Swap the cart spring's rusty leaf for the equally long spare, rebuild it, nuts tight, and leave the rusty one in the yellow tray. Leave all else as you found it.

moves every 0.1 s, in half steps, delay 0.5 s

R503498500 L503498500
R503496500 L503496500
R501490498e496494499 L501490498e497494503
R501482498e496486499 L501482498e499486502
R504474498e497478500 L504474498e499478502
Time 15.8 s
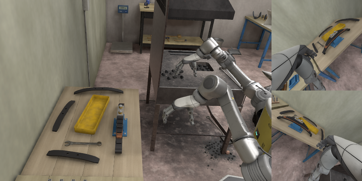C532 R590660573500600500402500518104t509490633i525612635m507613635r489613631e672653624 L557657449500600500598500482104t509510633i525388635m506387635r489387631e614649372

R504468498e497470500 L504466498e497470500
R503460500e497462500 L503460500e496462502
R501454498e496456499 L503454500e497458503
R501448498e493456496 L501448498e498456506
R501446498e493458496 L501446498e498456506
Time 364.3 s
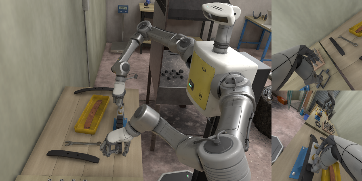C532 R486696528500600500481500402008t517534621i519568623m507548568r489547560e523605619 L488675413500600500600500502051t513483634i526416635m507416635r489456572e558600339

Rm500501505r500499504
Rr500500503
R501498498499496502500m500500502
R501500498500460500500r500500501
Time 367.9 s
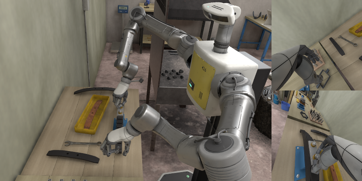C532 R487697528500600501450501413009t517533623i518570624m507547580r489543571e509580603 L488675413500600500600500502051t513483634i526416635m507416635r489456572e558600339

R503498500500532500500t501512496i501491496m500500496r500500497
R503498497500562500500t501511496i501490496m500500497r500500497
R506498500498576499500t501512496m500500497r500500497
R506498502500580500500t501513496i501493497m500500497r500500497e562610605
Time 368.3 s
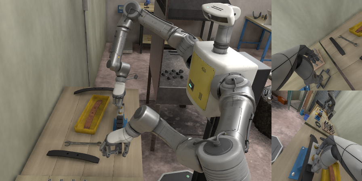C532 R486697527500600500481500402006t517535622i518566623m507547580r489543571e501568586 L488675412500600500600500502051t513483634i526416635m507416635r489456572e558600339

R505496504500584500500t501513496m500500497r500501497
R503496500500590503500t501511496i502491496m500500497r500501497
R503496497500604503500t501511496m500500497r500501497e467570480
R504496498500616503500t501511496m500500497
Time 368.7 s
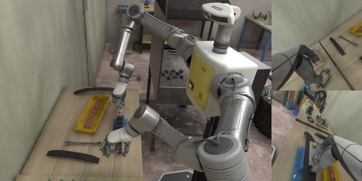C532 R486697527500600500453500412004t517535622i519563622m507547575r489543567e506574596 L488675413500600500600500502051t513483634i526416635m507416635r489456572e558600339

R503498497500622503500t500511496m500501497r500501498e422572422
R503498497502622501500t501511496
R504496495503622503500t501511496r500502499e434570405
R504498495503622500500t501511496m500501499e440538402
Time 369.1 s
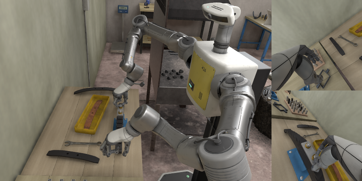C532 R486697528501600501409501458003t518537622i519565623m507547572r489544563e514594611 L488675413500600500600500502051t513483634i526416635m507416635r489456572e558600339

R504498495503620500500t501511496e441488400
R504496495503622500500t501511496e450460406
R503496497503622500500t501510496e465456424
R501496496503622500500t501510496e482478460
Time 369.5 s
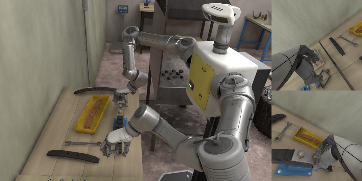C532 R487697528501600499410501544003t517537622i519565623m507548568r489545561e501609598 L488675413500600500600500502051t513483634i526416635m507416635r489456572e558600339

R500496497500622500500
R501496498500622500500
R500496500498622499500e518530537
R498496499498620499500
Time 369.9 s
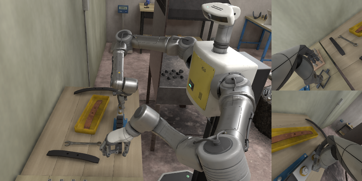C532 R487697527500600499478501598003t518538622i519565623m507549568r489547560e490610578 L488675413500600500600500502051t513483634i526416635m507416635r489456572e558600339

R500496500499620502500
R500496500499620502500
R500496500499620502500
R500496500497618500500
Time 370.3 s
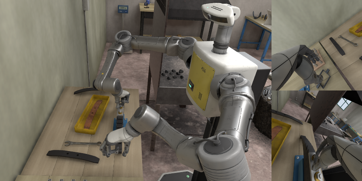C532 R487697527500600500563500577003t518538622i519565623m507549568r489547560e489610576 L488675413500600500600500502051t513483634i526416635m507416635r489456572e558600339

R502496501497618500500
R502496501499620502500
R502496501499620502500
R502496501499618502500
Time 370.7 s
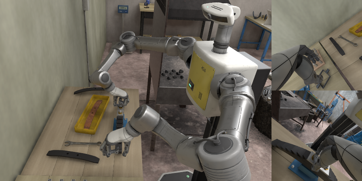C532 R486697527500600501600500498003t518538622i519565623m507549568r489547560e496615589 L488675413500600500600500502051t513483634i526416635m507416635r489456572e558600339

R502496501499606502500
R504496501499596502500
R503496500497572503500t500505498i500495498
R504496498497534503500t500499500i500499500
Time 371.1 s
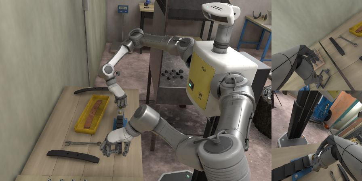C532 R486697527500600501561501421003t518537622i519565623m507549568r489547560e509615607 L488675413500600500600500502051t513483634i526416635m507416635r489456572e558600339

Ri500501500
R501496498
Rt500500499i500501500
Ri500501500
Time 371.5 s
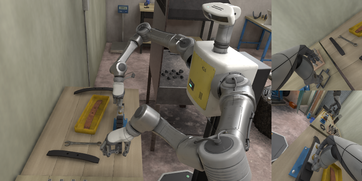C532 R486697528501600501489501401003t517537622i519565623m507549568r489547560e521608618 L488675413500600500600500502051t513483634i526416635m507416635r489456572e558600339

Rt500497500i500504500
Rt500496500
Rt500497500i500502500
Ri499500500m500499505r500498505
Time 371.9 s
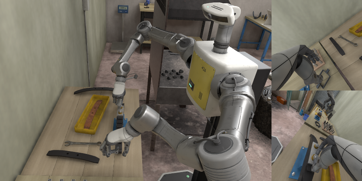C532 R486696528500600500480500402006t517535623i519566623m507549568r489547560e523605619 L488675413500600500600500502051t513483634i526416635m507416635r489456572e558600339

Rt500499500i499500500m500498508
Rm500499509r500499506
Rm500500507r500499506
Rm500500505r500499505
Rr500499504
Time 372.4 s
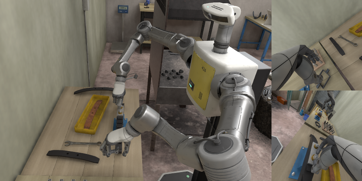C532 R486696528500600500481500402011t517532622i519570623m507549568r489547560e523605619 L488675413500600500600500502051t513483634i526416635m507416635r489456572e558600339

R503498500500476500500e495524496
R503500500502432501500
R504500498500400500500
R501498496500386500500
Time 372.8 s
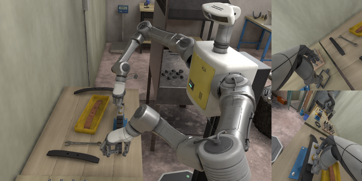C532 R486696528500600500481500402011t516531622i518570623m507547577r489545567e523605619 L488675413500600500600500502051t513483634i526416635m507416635r489456572e558600339

R500498494500382500500
R502498494501378498500
R504496495503378500500
R504496498503380500500
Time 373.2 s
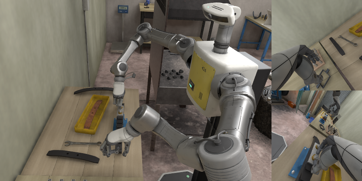C532 R486696528500600500503500400011t516531622i518570623m507547580r489544571e522609618 L488675413500600500600500502051t513483634i526416635m507416635r489456572e558600339

R506498500504378501500e434492411
R503498500504378501500
R503496500504378501500
R503498500504380501500e458474426
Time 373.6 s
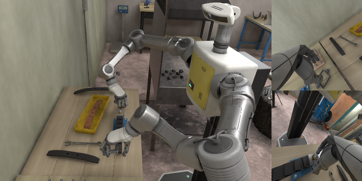C532 R486697527500600499579499438011t516531622i518570623m507547580r489544571e508617606 L488675413500600500600500502051t513483634i526416635m507416635r489456572e558600339

R504498501503380503500
R503498503502378501500
R502496504502378501500
R502498504503380503500
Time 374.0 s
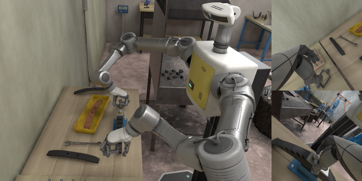C532 R486697527500600498597500523011t516531622i518570623m507547580r489544571e496617588 L488675413500600500600500502051t513483634i526416635m507416635r489456572e558600339

R502498504503380503500
R502498504502380501500e500450500
R500498503499378502500
R500496503499380502500
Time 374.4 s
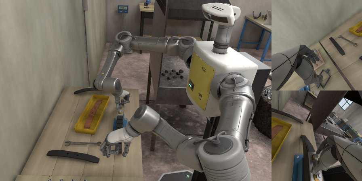C532 R487697527501600499543501590011t516531622i518570623m507547580r489544571e489611577 L488675413500600500600500502051t513483634i526416635m507416635r489456572e558600339

R502496504500380500500
R500498503499380502500
R500498503499380502500
R502498501497380500500e573458596
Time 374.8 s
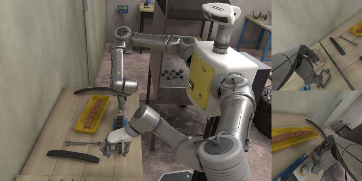C532 R487697527501600500456500590011t516531622i518570623m507547580r489544571e488602575 L488675413500600500600500502051t513483634i526416635m507416635r489456572e558600339

R503498503498380499500e585480603
R502496504497382500500e570482575
R500496503496386499500t501502500i500498500e527456515
R498496496494392500500t501505500i500496500
